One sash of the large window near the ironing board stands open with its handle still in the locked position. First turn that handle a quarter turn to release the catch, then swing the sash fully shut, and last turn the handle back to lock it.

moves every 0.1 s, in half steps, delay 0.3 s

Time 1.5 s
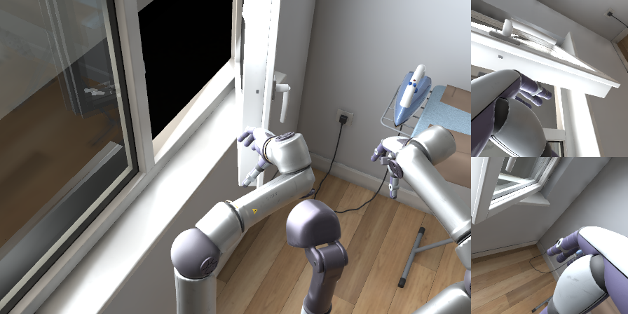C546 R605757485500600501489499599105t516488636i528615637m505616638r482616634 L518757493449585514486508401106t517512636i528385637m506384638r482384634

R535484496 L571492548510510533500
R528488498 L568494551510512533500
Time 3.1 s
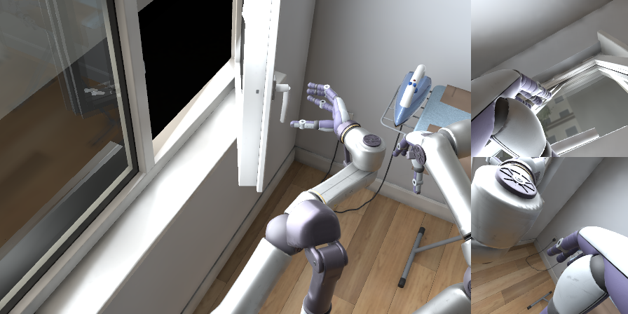C546 R617751484500600501489499599105t516488636i528615637m505616638r482616634 L555750538412515544456506410106t517512636i528385637m506384638r482384634

L476498530501504498500
L469498538501504496500
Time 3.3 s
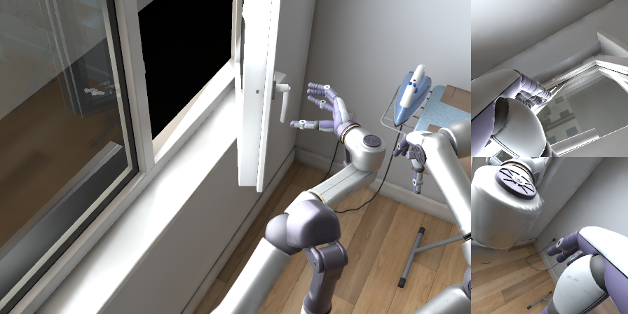C546 R617751484500600501489499599105t516488636i528615637m505616638r482616634 L555750538412515545456506411106t517512636i528385637m505384638r482384634

L468498540501506496500
L473500538499506496500
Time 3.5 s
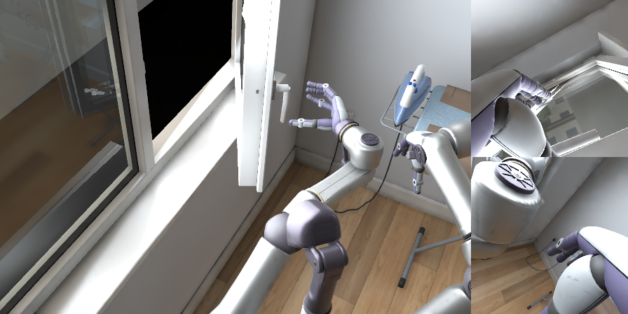C546 R617751484500600501489499599105t516488636i528615637m506616638r482616634 L553750540412516545455507411106t517512636i528385637m506384638r482384634

L478498529501504496500
L491498529509504492500
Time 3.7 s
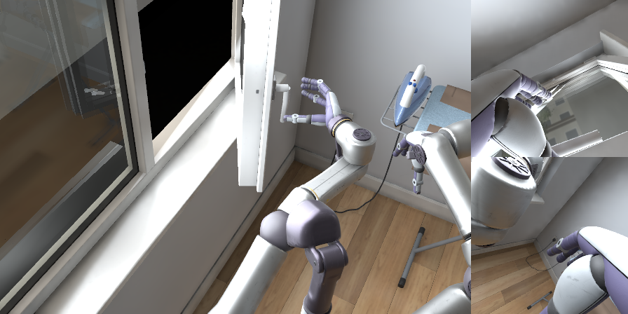C546 R617751484500600501489499599105t516488636i528615637m506616638r482616634 L551749544413516546454508411106t517512636i528385637m506384638r482384634

L497492530514506488500
L503488537519510485500
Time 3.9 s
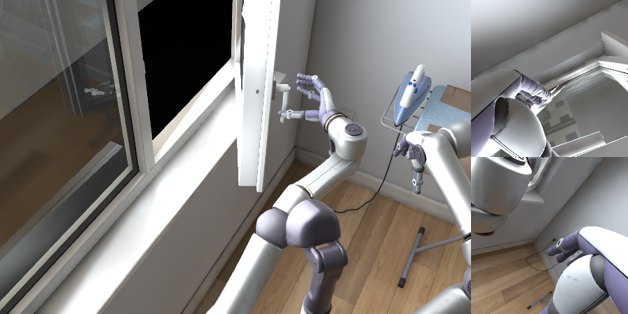C546 R617751484500600501489499599105t516488636i528615637m505616638r482616634 L547749549415518549452509413106t517512636i528385637m505384638r482384634

L502480540526514485500
L498476546528514486500t500487505
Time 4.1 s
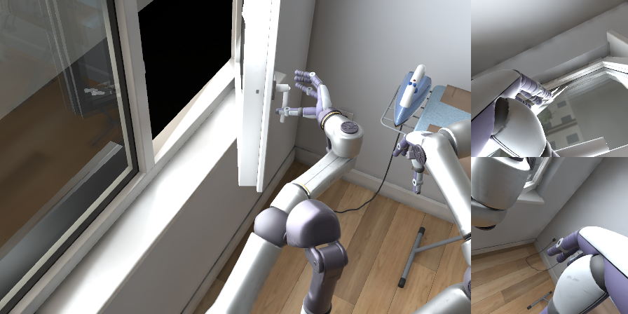C546 R617751484500600501489499599105t516488636i528615637m506616638r482616634 L546749552416519551451514414106t516513635i528385637m506384638r482384634

R499500502 L495472547530516486500t500477509
L497468543532518491500t497472511
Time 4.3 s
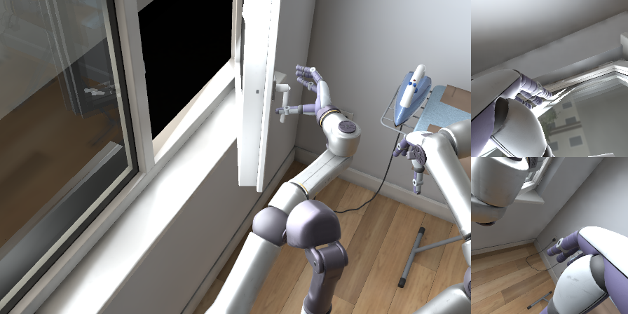C546 R617751484500600501489499599105t516488636i528615637m505616638r482616634 L547747555419520555449524417106t517528629i528385637m506384638r482384634

L497464537535518496500t496468511
L496458532535516503500t495465511
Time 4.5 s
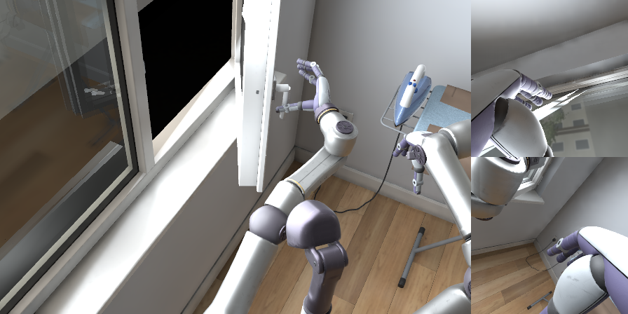C546 R617751484500600501489499599105t516488636i528615637m505616638r482616634 L548744558422518560448535422106t519532627i528385637m506384638r482384634

L496454526534516505500t494461512
L495448522532516506500t493460511
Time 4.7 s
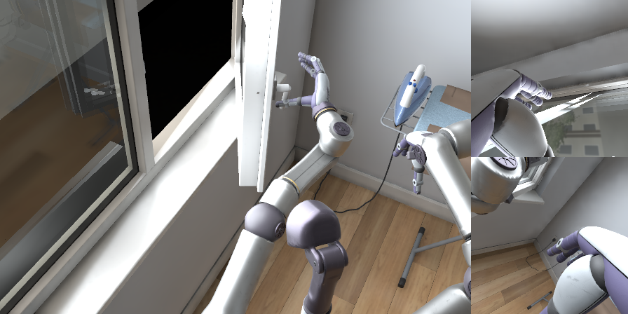C546 R617751484500600501489499599105t516488636i528615637m505616638r482616634 L548741562426513566446545429106t521531628i528385637m506384638r482384634

L494442517531516508500t492458510
L494440511529512509500t491459509
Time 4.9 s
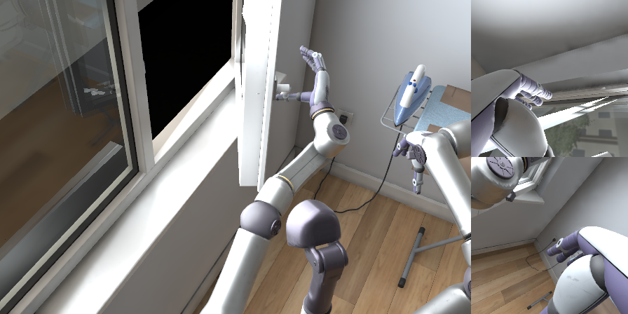C546 R617751484500600501489499599105t516488636i528615637m506616638r482616634 L549739564428507569443552436106t521528629i528385637m506384638r482384634

L494440504526510510500t490461507
L493446502520508511500t489464506
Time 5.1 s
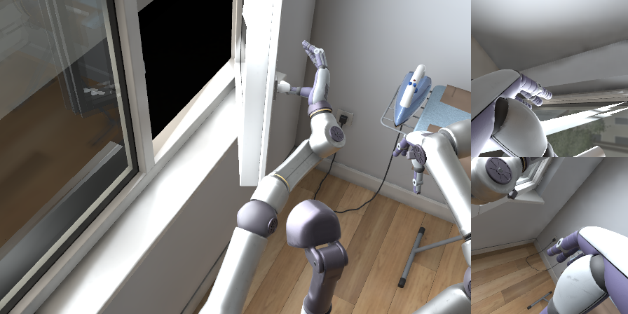C546 R617751484500600501489499599105t516488636i528615637m505616638r482616634 L549733566432496573439559447106t521522632i528385637m506384638r482384634

L492454498512506508500t487468505
L492462498t486472503
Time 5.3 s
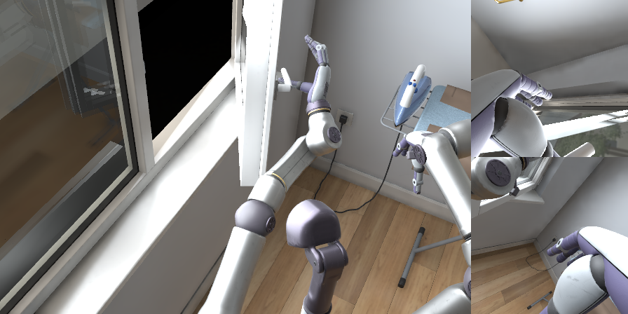C546 R617751484500600501489499599105t516488636i528615637m505616638r482616634 L550730566434489574437562453106t522518634i528385637m506384638r482384634

L490466497504502506500t483470504
L489468496t481469504
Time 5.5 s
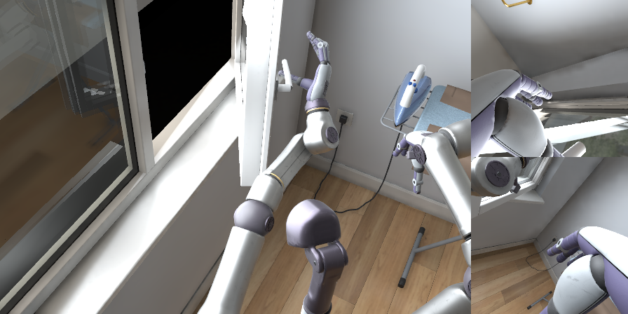C546 R617751484500600501489499599105t516488636i528615637m505616638r482616634 L550726567436482575435564459106t523512636i528385637m506384638r482384634

Lt480469504
L487472496503500503500t479468503
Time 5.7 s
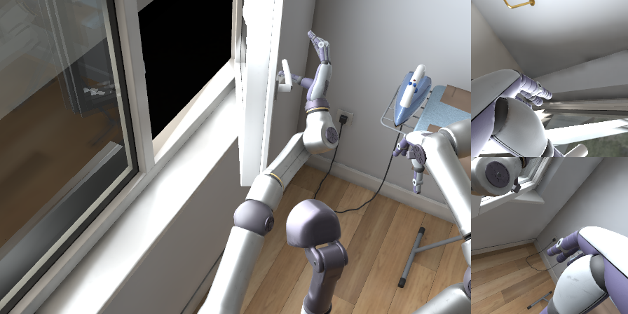C546 R617751484500600501489499599105t516488636i528615637m505616638r482616634 L551726567437481575434564461106t524515635i528385637m506384638r482384634

L483494494506498494500t478468503
L479518493509494484500t478469503
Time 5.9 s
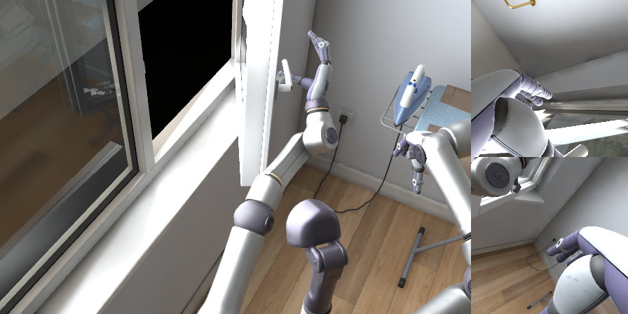C546 R617751484500600501489499599105t516488636i528615637m506616638r482616634 L551726567437480575434564461106t523515635i528385637m506384638r482384634

L476526488513492479500t481475501
L477524480517492474500t487485499
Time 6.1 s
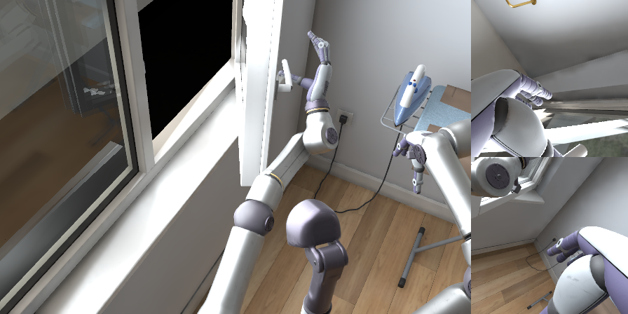C546 R617751484500600501489499599105t516488636i528615637m506616638r482616634 L550726566436481574435566462106t521512636i528385637m506384638r482384634

L479522474520492471500t492496499
L481526475520490471500t499505499
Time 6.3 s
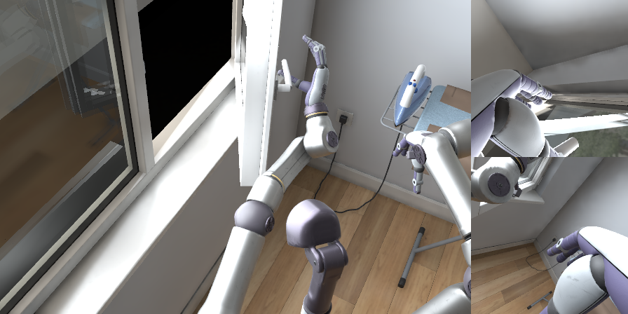C546 R617751484500600501489499599105t516488636i528615637m506616638r482616634 L548730566433483572442573463094t509495639i528385637m506384638r482384634

L480528477518490470500t512522499
L481528475518490470500t513523498
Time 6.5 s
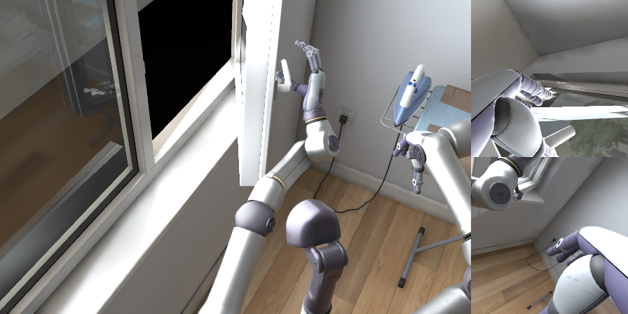C546 R617751484500600501489499599105t516488636i528615637m506616638r482616634 L545732563429485569452582468084t501485638i528385637m505384638r482384634

L481534475520490471500t514519498
L480538477520492471500t508510498
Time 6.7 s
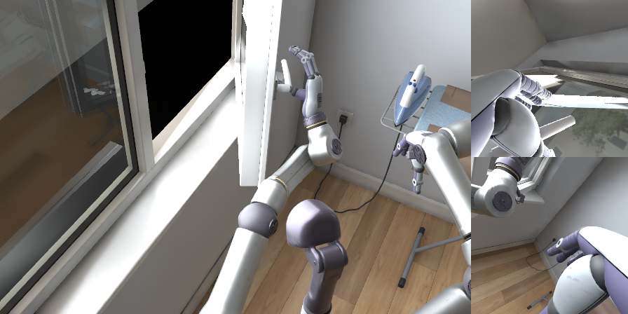C546 R617751484500600501489499599105t516488636i528615637m505616638r482616634 L543734560425488565462589473088t500489638i528385637m505384638r482384634

L488542486512494481500
L497540495504494493500
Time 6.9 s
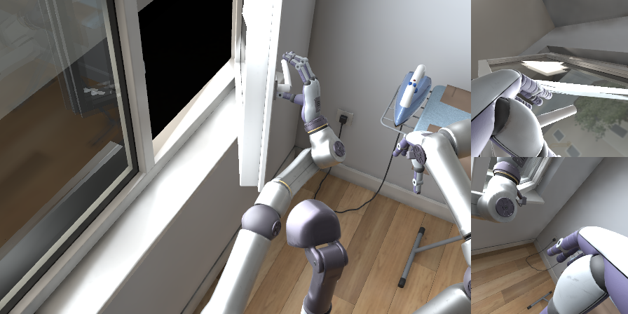C546 R617751484500600501489499599105t516488636i528615637m505616638r482616634 L540738557422492562474594479105t511506637i528385637m506384638r482384634

L496528501501496498500
L485514501501498498500
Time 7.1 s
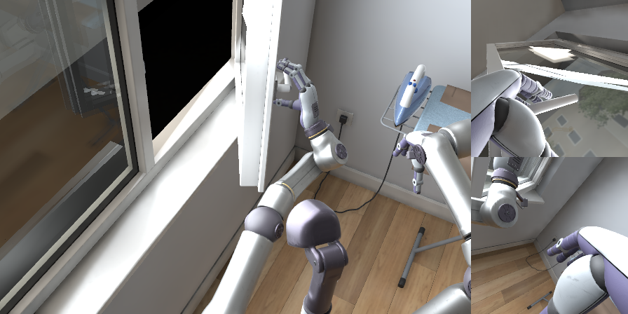C546 R617751484500600501489499599105t516488636i528615637m506616638r482616634 L539741556420495560482597484106t515511636i528385637m506384638r482384634

L472508503503498497500i499507503
L458508506506498496500i499509503
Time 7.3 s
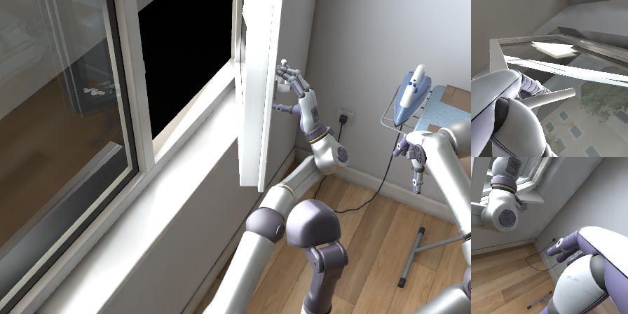C546 R617751484500600501489499599105t516488636i528615637m505616638r482616634 L538745555419496558485598486106t517512636i529380635m505384638r482384634

L443508507507500492500i499510504
L429508506507502490500i499512504
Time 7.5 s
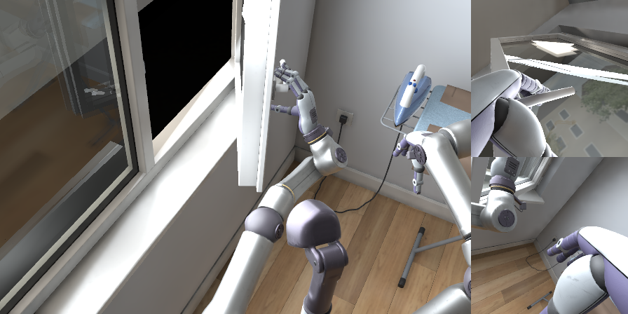C546 R617751484500600501489499599105t516488636i528615637m505616638r482616634 L536745554419496558486598487106t517512635i529379635m506384638r482384634

L415508510506502489500i499512504
L403508515506500489500i499514504
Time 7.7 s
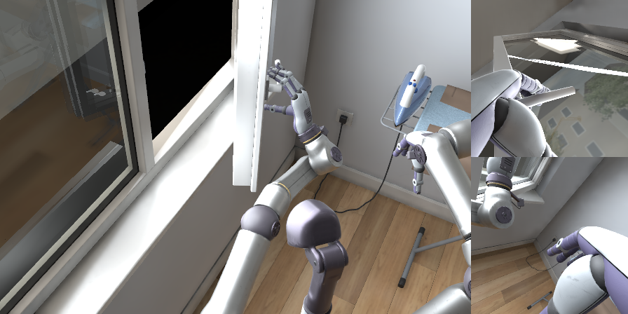C546 R617751484500600501489499599105t516488636i528615637m506616638r482616634 L532746555419496558488599490106t517513635i529379635m506384638r482384634

L398510518504502489500i499513504
L396510521501504490500i499513504
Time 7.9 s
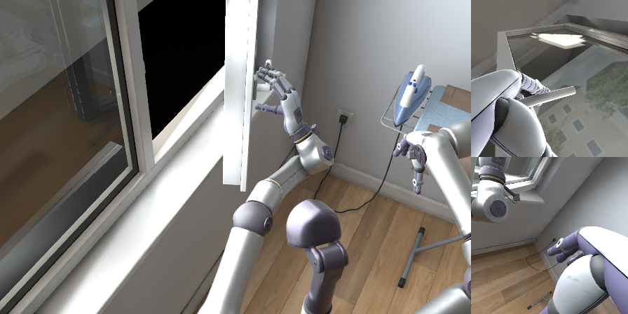C546 R617751484500600501489499599105t516488636i528615637m506616638r482616634 L527746555419497559491599493106t517513635i529379635m506384638r482384634

L398508524499504491500
L401510527498504493500i499512504
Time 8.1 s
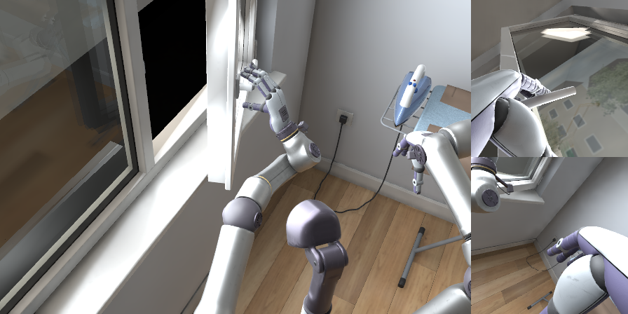C546 R617751484500600501489499599105t516488636i528615637m506616638r482616634 L514746556419498559496600497106t517513635i529383636m506384638r482384634

L405510528497506495500
L413510529496506494500r500501500
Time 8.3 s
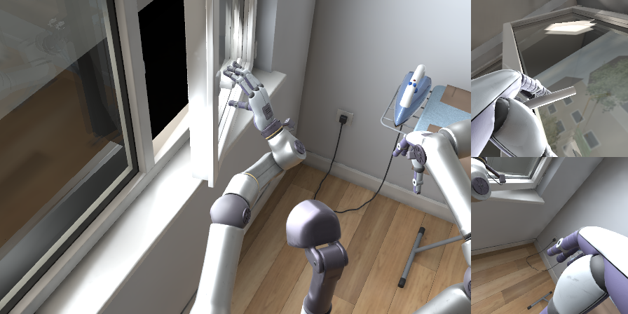C546 R617751484500600501489499599105t516488636i528615637m505616638r482616634 L506746557420500560499600498106t517513635i529384637m506384638r482383634

L426510529495506496500i499511503
L436510528496506499500
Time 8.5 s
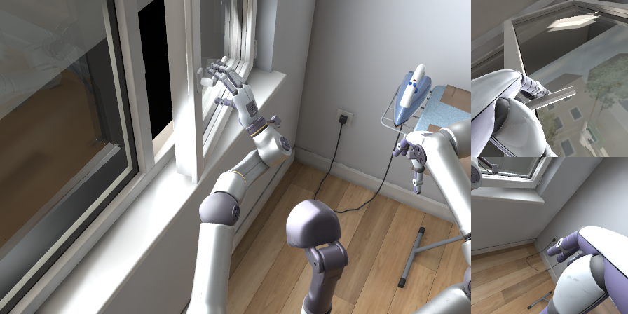C546 R617751484500600501489499599105t516488636i528615637m506616638r482616634 L493746560422502562502600499106t517512635i528384637m505384638r482383634

L446510525496506499500
L457510522496506499500
